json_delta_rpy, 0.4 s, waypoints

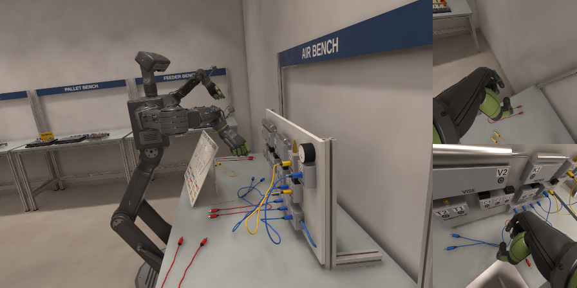R 425 -231 205, 12 34 -93, 68 -71 -17, 16, tips 17 25 107, 17 69 108, 7 43 74, -10 40 66, -21 39 59. L 407 443 411, 56 -40 -73, -21 -92 34, 14, tips 17 -27 106, 18 -67 108, 6 -43 74, -9 -41 66, -22 -39 60. Base. Camera 331 -1334 554, -1 97 -25, 99 -2 -11

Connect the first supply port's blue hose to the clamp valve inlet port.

{"right": {"position": {"x": -8.7, "y": 11.6, "z": 1.5}, "rotation": {"roll": 0.0, "pitch": -0.6, "yaw": 4.2}, "grip": 0.16, "thumb": {"thumb_x": -0.1, "thumb_y": -0.2, "thumb_z": 0.0}, "index": {"index_x": 0.2, "index_y": 0.2, "index_z": 0.0}, "middle": {"middle_x": 0.0, "middle_y": 0.0, "middle_z": 0.1}, "ring": {"ring_x": 0.0, "ring_y": 0.0, "ring_z": 0.2}, "little": {"little_x": 0.2, "little_y": 0.0, "little_z": 0.0}}, "left": {"position": {"x": -0.1, "y": -0.1, "z": -0.3}, "rotation": {"roll": 0.1, "pitch": 0.0, "yaw": 0.0}, "thumb": {"thumb_x": 0.1, "thumb_y": 0.2, "thumb_z": 0.6}, "index": {"index_x": 0.0, "index_y": 0.0, "index_z": -0.1}, "middle": {"middle_x": 0.0, "middle_y": 0.0, "middle_z": 0.1}, "ring": {"ring_x": 0.0, "ring_y": 0.0, "ring_z": 0.1}, "little": {"little_x": 0.1, "little_y": 0.0, "little_z": 0.1}}, "base": {"forward": 0.2, "left": 0.0, "turn_left": 0.0}}
